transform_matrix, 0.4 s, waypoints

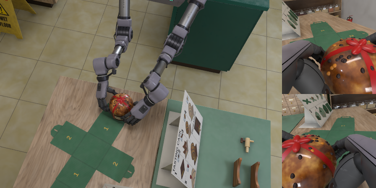R 695 -107 85, 18 64 -75, 96 -27 0, 83, tips 9 -2 124, 25 100 125, 5 92 125, -15 92 122, -37 92 108. L 722 -16 86, -14 -51 -85, -96 27 0, 88, tips 13 5 124, 25 -99 125, 5 -97 125, -15 -97 122, -38 -95 107. Base. Camera 1368 136 1488, -48 -7 -87, -24 97 5
right matrix: 0.205 0.962 0.181 0.695 0.719 -0.273 0.639 -0.107 0.664 -0.001 -0.747 0.085; gripper: 0.083; thumb: 0.009 -0.002 0.124; index: 0.025 0.100 0.125; middle: 0.005 0.092 0.125; ring: -0.015 0.092 0.122; little: -0.037 0.092 0.108
left matrix: -0.234 -0.962 -0.139 0.722 -0.818 0.272 -0.506 -0.016 0.525 -0.005 -0.851 0.086; gripper: 0.088; thumb: 0.013 0.005 0.124; index: 0.025 -0.099 0.125; middle: 0.005 -0.097 0.125; ring: -0.015 -0.097 0.122; little: -0.038 -0.095 0.107
base: 0.000 0.000 0.000

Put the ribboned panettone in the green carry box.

right matrix: 0.202 0.962 0.186 0.697 0.713 -0.274 0.645 -0.103 0.671 0.002 -0.741 0.087; gripper: 0.072; thumb: 0.017 -0.001 0.125; index: 0.024 0.096 0.126; middle: 0.005 0.095 0.125; ring: -0.014 0.091 0.122
left matrix: -0.232 -0.962 -0.144 0.721 -0.815 0.273 -0.511 -0.021 0.531 -0.001 -0.847 0.087; gripper: 0.073; thumb: 0.023 -0.004 0.126; index: 0.024 -0.091 0.127; ring: -0.016 -0.098 0.122; little: -0.039 -0.095 0.107
base: 0.013 -0.004 0.000
